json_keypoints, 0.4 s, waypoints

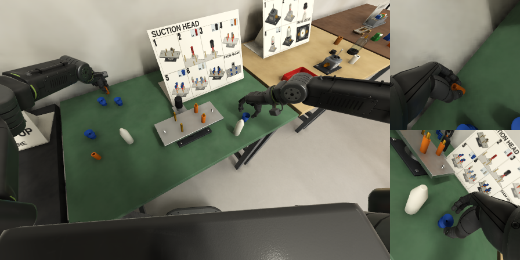R 496 -245 50, 0 0 -100, 74 68 0, 41, tips 13 12 104, 20 66 106, 5 67 105, -8 34 55, -18 33 50. L 702 393 28, 0 0 -100, -97 -24 0, 9, tips 13 -28 104, 20 -49 106, 6 -51 105, -8 -34 51, -18 -33 47. Base. Camera 124 -5 511, 54 -4 -84, -7 -100 0
{"right": {"points": [495.3, -244.8, 170.3, 473.0, -265.6, 50.3, 518.0, -224.1, 50.3], "thumb": [12.7, 12.4, 104.4], "index": [19.7, 66.0, 105.6], "middle": [5.2, 66.5, 105.3], "ring": [-8.5, 33.7, 55.5], "little": [-18.3, 33.0, 50.1]}, "left": {"points": [701.9, 393.1, 148.0, 687.7, 389.5, 28.0, 716.0, 396.5, 28.0], "thumb": [12.8, -28.3, 104.5], "index": [20.4, -49.2, 105.5], "middle": [5.5, -50.8, 104.9], "ring": [-8.3, -33.5, 51.4], "little": [-17.5, -33.0, 46.7]}, "base": [0.0, 0.0, 0.000]}

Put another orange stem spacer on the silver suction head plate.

{"right": {"points": [495.1, -244.8, 170.4, 472.8, -265.7, 50.3, 518.0, -224.0, 50.4], "thumb": [12.8, 12.2, 104.4], "index": [19.7, 66.2, 105.6], "middle": [5.2, 66.6, 105.3], "ring": [-8.5, 33.4, 55.7], "little": [-17.8, 32.9, 49.4]}, "left": {"points": [673.4, 351.4, 190.8, 663.3, 350.9, 70.8, 683.3, 352.1, 70.8], "thumb": [12.7, -33.1, 103.2], "index": [19.9, -47.0, 104.9], "middle": [5.4, -48.4, 103.9], "ring": [-8.4, -33.6, 51.2], "little": [-17.5, -34.0, 45.7]}}
